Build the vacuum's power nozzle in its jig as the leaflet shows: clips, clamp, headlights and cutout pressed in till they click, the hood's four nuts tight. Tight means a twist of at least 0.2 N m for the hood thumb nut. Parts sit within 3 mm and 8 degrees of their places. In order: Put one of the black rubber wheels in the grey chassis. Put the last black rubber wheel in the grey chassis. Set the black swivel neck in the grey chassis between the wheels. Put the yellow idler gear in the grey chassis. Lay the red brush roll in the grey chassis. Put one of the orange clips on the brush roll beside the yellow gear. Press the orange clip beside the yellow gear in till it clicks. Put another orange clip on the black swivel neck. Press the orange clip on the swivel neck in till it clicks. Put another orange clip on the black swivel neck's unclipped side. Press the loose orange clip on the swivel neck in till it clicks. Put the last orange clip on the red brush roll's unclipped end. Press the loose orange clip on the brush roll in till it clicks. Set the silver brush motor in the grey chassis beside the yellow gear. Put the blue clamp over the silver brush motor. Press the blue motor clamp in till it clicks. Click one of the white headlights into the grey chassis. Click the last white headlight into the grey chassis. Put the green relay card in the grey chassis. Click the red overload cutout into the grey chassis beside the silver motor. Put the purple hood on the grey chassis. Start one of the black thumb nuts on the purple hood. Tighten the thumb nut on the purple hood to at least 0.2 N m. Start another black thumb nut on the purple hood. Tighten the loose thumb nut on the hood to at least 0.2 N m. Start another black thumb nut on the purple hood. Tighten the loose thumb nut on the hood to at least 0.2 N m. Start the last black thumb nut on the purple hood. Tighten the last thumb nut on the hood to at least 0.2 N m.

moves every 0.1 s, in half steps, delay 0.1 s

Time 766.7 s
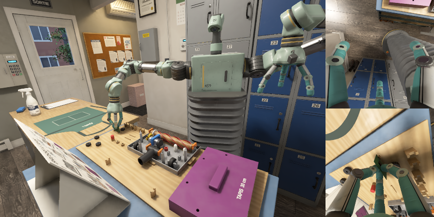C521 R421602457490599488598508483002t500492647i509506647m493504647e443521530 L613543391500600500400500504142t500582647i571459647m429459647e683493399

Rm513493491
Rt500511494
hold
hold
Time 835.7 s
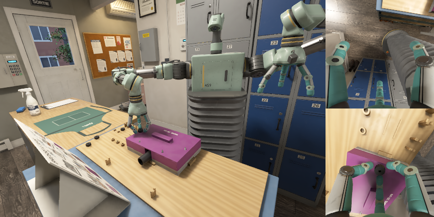C521 R465592421500600501569500572036t500474647i522513647m477513647e434530483 L614543391500600500400500504142t500582647i571459647m429459647e683493399

R504496503500358500500
R501496502498358501500
R501496502500358500500
R501498502500358500500e500488496 Le499502498
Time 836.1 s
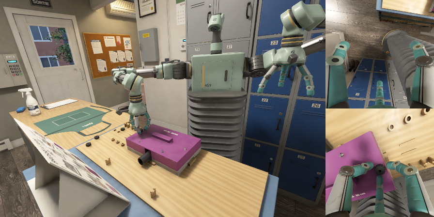C521 R466592421500600500494500600036t500474647i522513647m477513647e434530483 L614543391500600500400500504142t500582647i571459647m429459647e683493399

R501496502500356500500
R501498502500356500500
R503496501500358500500
R503498501500358500500
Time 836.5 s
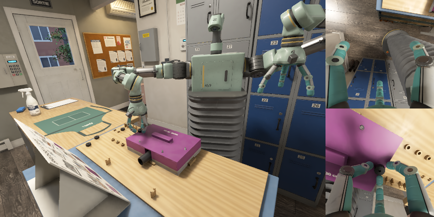C521 R466592421500600500422500563036t500474647i522513647m477513647e434528483 L614543391500600500400500504142t500582647i571459647m429459647e683493399

R503498501500358500500
R501498502500358500500
R501496502500358500500
R502496504502358499500e502484495
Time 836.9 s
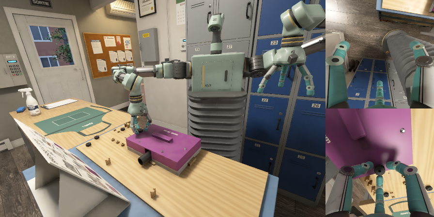C521 R466592421500600500401500486036t500474647i522513647m477513647e434527483 L614543391500600500400500504142t500582647i571459647m429459647e683493399

R501496502500356500500
R501498502500364500500
R501498502500404500500
R501498502500448500500
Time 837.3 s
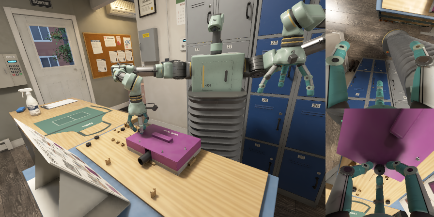C521 R466592421500600500443500418036t500474647i522513647m477513647e434525483 L614543391500600500400500504142t500582647i571459647m429459647e683493399

hold
hold
hold
Rt500505500i496497500m505498500
R504498503500506500500i495497500m505497500
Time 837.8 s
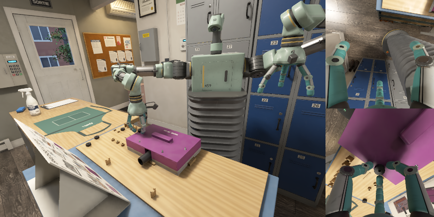C521 R466592421500600500454500411036t500474647i522513647m477513647e434525483 L614543391500600500400500504142t500582647i571459647m429459647e683493399

R504498503500524500500t500505500i495497500m505497500
R504498503500550500500t500505500i495497500m505497500
R501498502500582500500t500505500i495497500m505497500
R501498502500606500500t500505500i495497500m505497500
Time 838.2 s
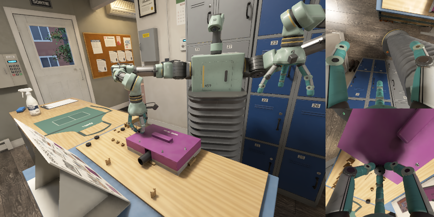C521 R466592421500600500445500417025t500480647i517510647m482510647e434525483 L614543391500600500400500504142t500582647i571459647m429459647e683493399

R501498502500622500500t500503498i495497497m505496497
R501498502500626500500t500510495i487493492m513492492
R501498502500628500500t500516492i479489487m520487487
R503498501500628500500t500518491i477489486m521486486
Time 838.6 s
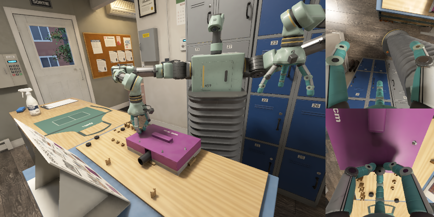C521 R466592421500600500405500467021t500482647i516508647m485510647e434526483 L614543391500600500400500504142t500582647i571459647m429459647e683493399

R503496501500630500500e500504496
R503496501500630500500t500517491
R501496502501630502500
R501496502501628502500
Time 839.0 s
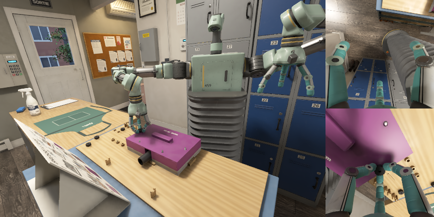C521 R466592421501600500409500541019t500483646i515508646m485509646e434528483 L614543391500600500400500504142t500582647i571459647m429459647e683493399

R501496502501628502500
R504496503498628501500
R502496504498630501500e499504498
R504496503500626500500
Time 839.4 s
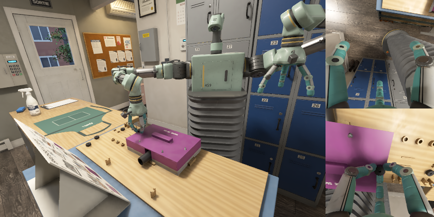C521 R466592421500600501460500592019t500483646i515509646m485509646e434529483 L614543391500600500400500504142t500582647i571459647m429459647e683493399

R503496501500610500500
R503496501500592500500
R503496501501578502500t500511495i484492492m514490492
R504496503500574500500
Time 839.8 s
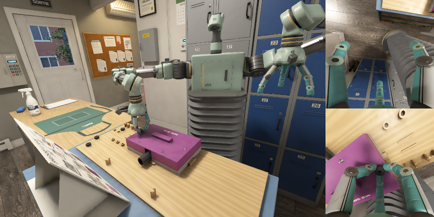C521 R466592421500600500526500597019t500483646i515508646m485509646e434530484 L613543391500600500400500504142t500582647i571459647m429459647e683492399

R503496501500572500500
R503496501500572500500
R503496501500572500500
R503496501501572502500
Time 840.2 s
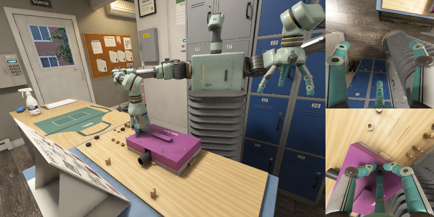C521 R466592421500600500563500577019t500483646i516508647m485509647e434531484 L613543391500600500400500504142t500582647i571459647m429459647e683493399

R503496501500572500500
R503496501500572500500
R503496501500572500500e498498496
R503496501500572500500t500514493i481492489m516489490
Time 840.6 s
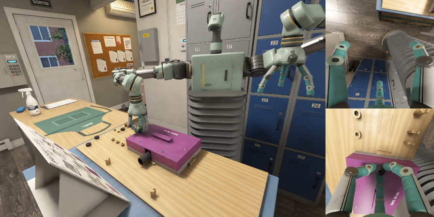C521 R466592421500600500590500545019t500482646i516508647m485509647e434532484 L613543391500600500400500504142t500582647i571459647m429459647e683493399

R503496501501570502500t500512494i483493491m514490492
R503496501500570500500
R503496501500572500500t500514493i481492489m516488490
R503496501498568501500t500513494i482493491m514489491
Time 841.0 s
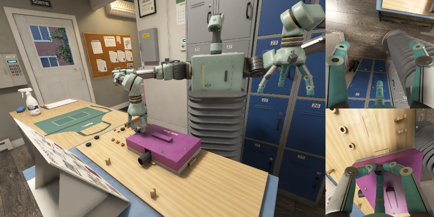C521 R466592421500600501600500505019t500482646i516508647m485509647e434532483 L614543391500600500400500504142t500582647i571459647m429459647e683493399

R503496501500550500500t500515493i480492489m516488490
Rt500516492i478491487m518486488
R503496501500508500500t500517491i477491486m519486487
hold
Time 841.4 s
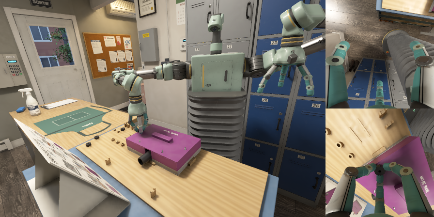C521 R466592421500600500596500473019t500482646i516508646m485509646e434533484 L613543391500600500400500504142t500582647i571459647m429459647e683493399

hold
R503496501500516500500
R503496501500530500500
R503496501500542500500
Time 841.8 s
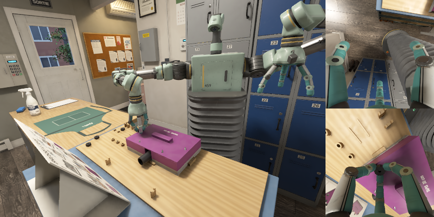C521 R466592421500600500596500472019t500483646i516508646m485509646e434533484 L613543391500600500400500504142t500582647i571459647m429459647e683493399

R503496501500546500500
R503496501500546500500
R503496501500546500500i476492487m518484488
R504496503500546500500
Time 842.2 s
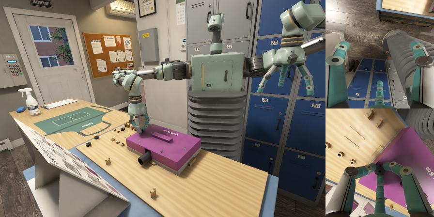C521 R466592421500600500586500449019t500483646i516507646m486510646e434533484 L613543391500600500400500504142t500582647i571459647m429459647e683493399

R504496503500546500500
R504496503501548502500i475494486m516482487
R503496501501544502500
R503496501500532500500t501517491i475497487m516479487
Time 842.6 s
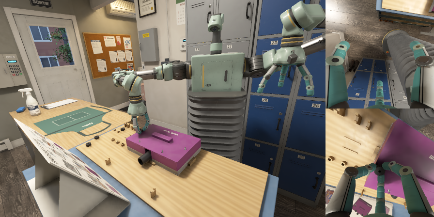C521 R466592421500600500570500428019t500483646i516505646m487512646e434534484 L613543391500600500400500504142t500582647i571459647m429459647e683493399

hold
Rt501517491i474500488m515477487
hold
Rt501517491i474501487m514476486
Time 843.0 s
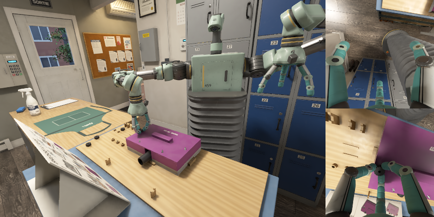C521 R466592421501600500560500420019t500483646i516505646m486512646e434534484 L614543391500600500400500504142t500582647i571459647m429459647e683493399

Rt501513494i481497491m514483490
R500494500t500505498i493500497m504494497
Rt500499500i501500500m500501500
R501492502t500498500i502501500m498501500
R503488501t500497500i502502500m497501500
R501464502t500496500i502503500m496501500
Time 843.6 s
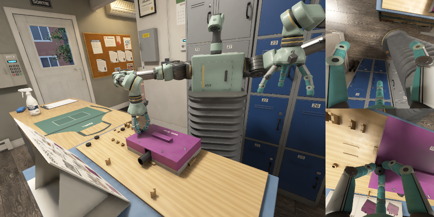C521 R466592421501600500559500420023t500481647i519504646m486514647e434534484 L614543391500600500400500504142t500582647i571459647m429459647e683493399

R495440503501494502500i502504500m496500500
R463434511501464502500i502504500e498468519 Le499500498
R428446522500430500500i501504500m497499500e499470543
R398470532500402500500i500503500m498498500e498478561
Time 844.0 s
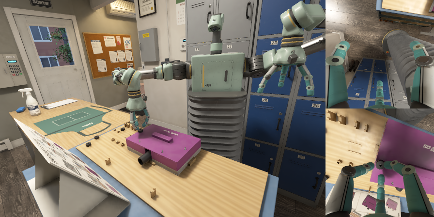C521 R464585421500600500563500422030t500477647i521508646m482514647e434531484 L614543391500600500400500504142t500582647i571459647m429459647e683493399

R386484536500390500500e501490562
R382494535500386500500t500499500e504496554
R381496534500386500500i500501500e504498545
R382498533500386500500
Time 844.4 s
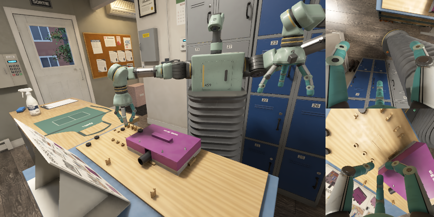C521 R446581426500600500596500471031t500477647i521511646m480513647e434528495 L614543391500600500400500504142t500582647i571459647m429459647e683493399

R382498533499386503500
R383498535499386503500
R383498535499386503500
R383506535499384503500
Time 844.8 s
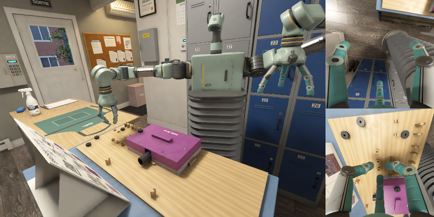C521 R426581431500600500594499535032t500476647i521512646m480512647e434528501 L613543391500600500400500504142t500582647i571459647m429459647e683493399

R383518535501384502500
R393540532501386502500
R412566525500394500500
R440584518498416501500
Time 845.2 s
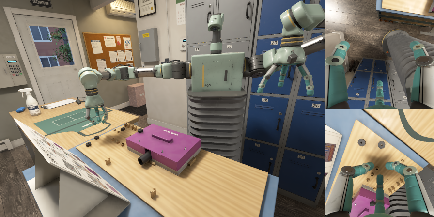C521 R406584437500600500552499585032t500476647i521512646m480512647e434529501 L613543391500600500400500504142t500582647i571459647m429459647e683493399

R468588511498450501500
R487568506499478503500
R499538503
hold
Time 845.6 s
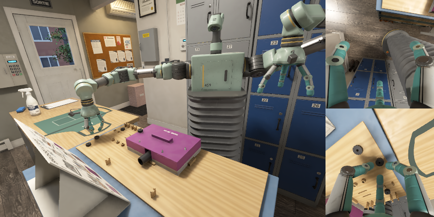C521 R397598439501600500517500599032t500476647i521512646m480512647e434531499 L613543391500600500400500504142t500582647i571459647m429459647e683493399

hold
hold
hold
hold
R505508502
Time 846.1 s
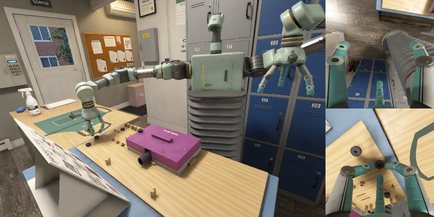C521 R397600439500600500517500599032t500476647i521512646m480512647e434532499 L614543391500600500400500504142t500582647i571459647m429459647e683493399

R505522502
R505532502
R504532503
R503526501
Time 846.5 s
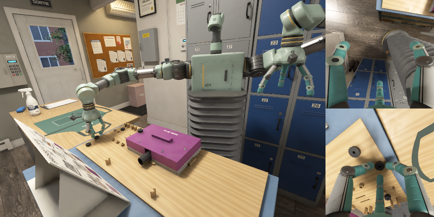C521 R398604439500600500517500599032t500476647i521512646m480512647e434532498 L613543391500600500400500504142t500582647i571459647m429459647e683493399

R503516501
R503508501
hold
hold
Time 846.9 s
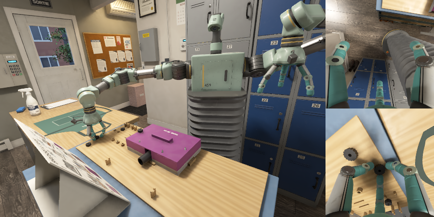C521 R398608439500600500517500599032t500476647i521512646m480512647e434533498 L613543391500600500400500504142t500582647i571459647m429459647e683493399

Rt500504500i497498500m504497500
Rt500505500i496498500
Rt500505500i496498500m504497500
Rt500505500i496498500m505497500
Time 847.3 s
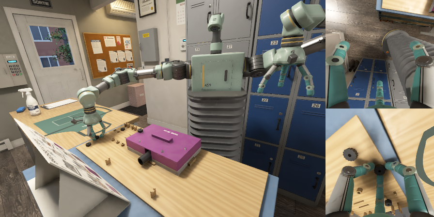C521 R398608439500600500517500599027t500479647i519511647m482511647e434533498 L613543391500600500400500504142t500582647i571459647m429459647e683493399

Rt500501500i496498500m505497500
Rt500502499i497499499m503498498
Rt500507496i491495495m509494494
Rt500513494i486492492m514491491
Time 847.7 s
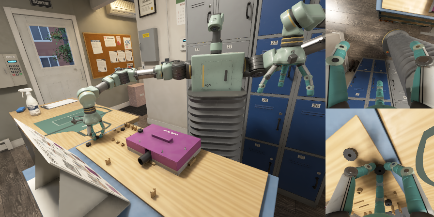C521 R398608439500600500517500599023t500480647i517510647m484509648e434533498 L614543391500600500400500504142t500582647i571459647m429459647e683493399

Rt500514494i484491491m516490491
Rt500513494
hold
hold
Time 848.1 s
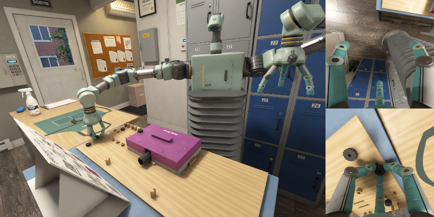C521 R398608439500600500517500599020t500482646i516509646m485509646e434533498 L613543391500600500400500504142t500582647i571459647m429459647e683493399

hold
hold
R504494503
hold
hold
R503496501
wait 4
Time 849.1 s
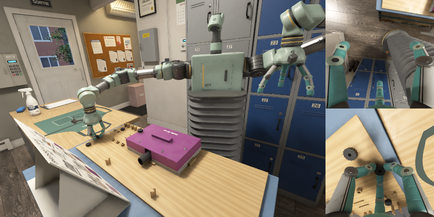C521 R398608439500600500517500599020t500482646i516509646m485509646e434533498 L613543391500600500400500504142t500582647i571459647m429459647e683493399

hold
R503466501
R506436499500496500500
R518404491500472500500
R536398482500442500500
R560408468500412500500
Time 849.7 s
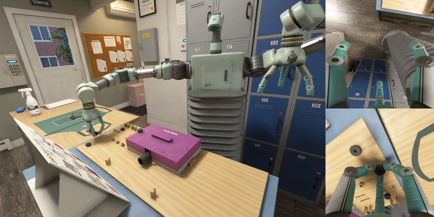C521 R398600439500600500513500599020t500482646i516509646m485509646e434531499 L613543391500600500400500504142t500582647i571459647m429459647e683493399

R579428457500396500500
R596454446500388500500
R604472440500386500500
R608486438500384500500
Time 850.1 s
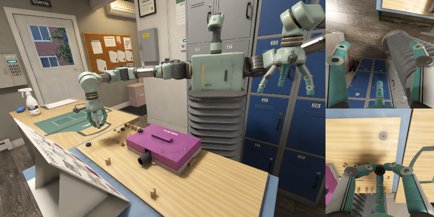C521 R410587432500600500459500591020t500482646i516509646m485509646e434529499 L614543391500600500400500504142t500582647i571459647m429459647e683493399

R608492438500384500500
R609496440500384500500
R608498438500384500500e499496438
R608498438500384500500e502492432 Le499498498
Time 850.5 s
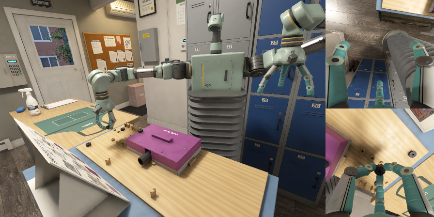C521 R428586421499600500411500545020t500482646i516509646m485509646e434530492 L613543391500600500400500504142t500582647i571459647m429459647e683493399

R610496438499384498500
R610496438499384498500
R608496438499386498500
R609498440500386500500
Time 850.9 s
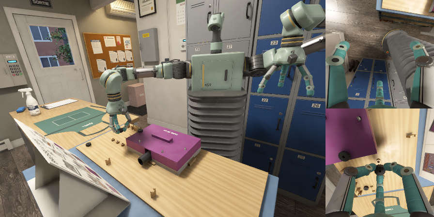C521 R446586411500600499402500479020t500482646i516509646m485509646e434528481 L613543391500600500400500504142t500582647i571459647m429459647e683492399

R605498442500388500500
R589504450500404500500
R568510462499426498500i484492491m514490492
R541510480499456498500
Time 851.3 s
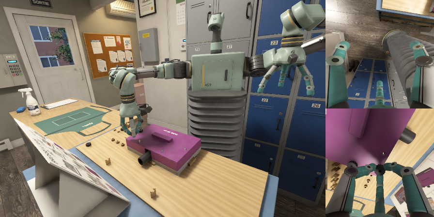C521 R463586400500600500435500424020t500482646i516509646m485509646e437527467 L614543390500600500400500504142t500582647i571459647m429459647e683492399

R521504492
hold
R501498502
hold
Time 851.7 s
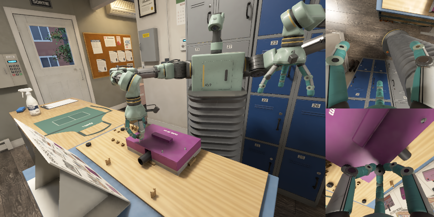C521 R468587398501600500451500413020t500482646i515509646m485509646e439527462 L614543391500600500400500504142t500582647i571459647m429459647e683492399

hold
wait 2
R499498503
hold
hold
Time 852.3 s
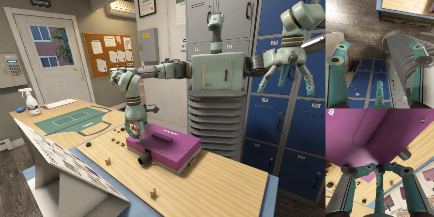C521 R468588397501600499451500413020t500482646i515509646m485509646e439528462 L614543391500600500400500504142t500582647i571459647m429459647e683492399

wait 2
R501498502
R501500502
R501504502
R501508502
R503508501
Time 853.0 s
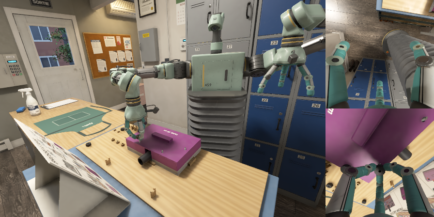C521 R468588398501600499450500413020t500482646i515509646m485509646e438528462 L614543391500600500400500504142t500582647i571459647m429459647e683492399

R503508501
R503508501i485491492
R501510502
R501508502
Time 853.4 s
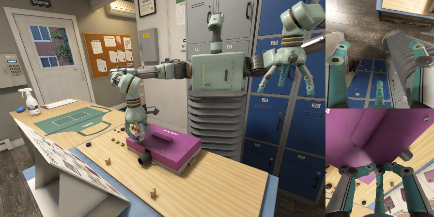C521 R468590397501600499450500413020t500482646i515509646m485509646e439529462 L614543391500600500400500504142t500582647i571459647m429459647e683492399

hold
hold
hold
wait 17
R503498501500544500500
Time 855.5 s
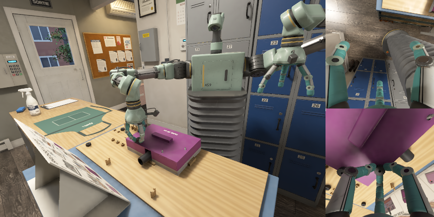C521 R468591397501600499450500413020t500482646i516509646m485509646e439529462 L614543391500600500400500504142t500582647i571459647m429459647e683492399

R503498501502590499500
R503498501502626499500
R503498501502636499500
R503498501502638499500
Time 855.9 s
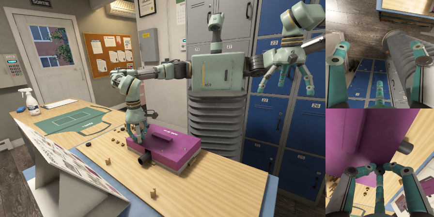C521 R468591397501600500421501439020t500482646i516509646m485509646e439531462 L614543391500600500400500504142t500582647i571459647m429459647e683492399

R503498501502638499500
R501498502502638499500
R501498502500638500500
R501498502502638499500
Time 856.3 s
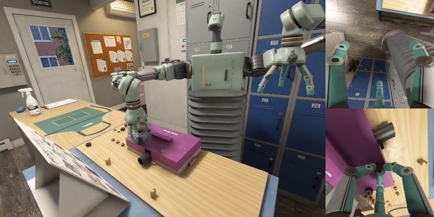C521 R468591397502600500401502514020t500482646i516509646m485509646e439534462 L614543391500600500400500504142t500582647i571459647m429459647e683492399

R503498501503638501500
R503498501502638499500
R503498501503638501500
R501498502502638499500
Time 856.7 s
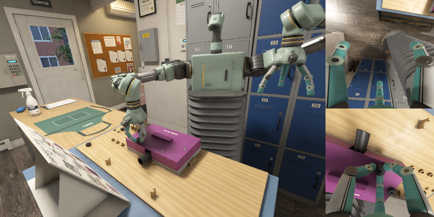C521 R468591397502600500441501581020t500482646i516509646m485509646e439537462 L614543391500600500400500504142t500582647i571459647m429459647e683492399

R501498502502638499500
R501498502502638499500
R501496502503638501500
R501498502503638501500
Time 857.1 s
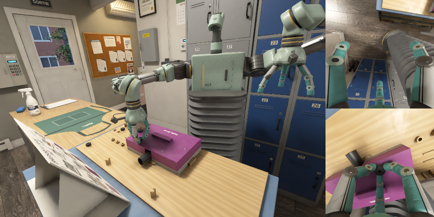C521 R468591397502600499517500599020t500482646i516508646m485509646e439541462 L614543391500600500400500504142t500582647i571459647m429459647e683492399

R501498502502638499500
R501498502502638499500
R501496502502638499500i484492492m513489492
R501498502502638499500
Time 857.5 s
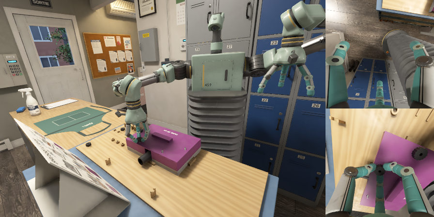C521 R468591397502600499583499556020t500482646i516508646m485509646e440545462 L614543391500600500400500504142t500582647i571459647m429459647e683492399

R502498504502638499500e504510494
R502498504502638499500e502502495
R501496502502638499500
R501496502502638499500e502500495
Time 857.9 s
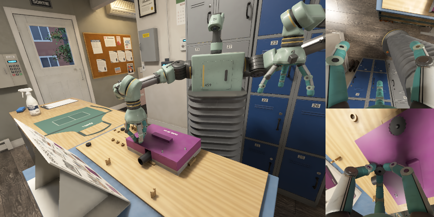C521 R468591397501600499598498479020t500482646i516509646m485509646e441547462 L614543391500600500400500504142t500582647i571459647m429459647e683492399

R503498501502638499500e502500495
R501496502502638499500
R503496501502632499500t500509496i488494494m511492494
R501498502502598499500t500503498i496498498m504497498
